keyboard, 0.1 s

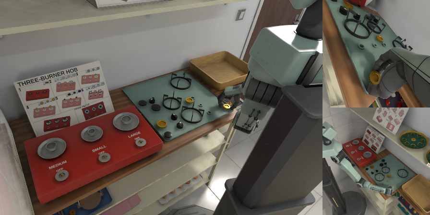R 494 886 1084, 0 100 0, -93 0 37, 48, tips 20 22 149, 31 90 149, 8 90 150, -13 48 79. Base. Camera 909, 6 65 76, 100 -9 0

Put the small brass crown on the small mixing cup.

> x3 thumb 0 3 0 index 0 -2 0 middle 0 -5 0
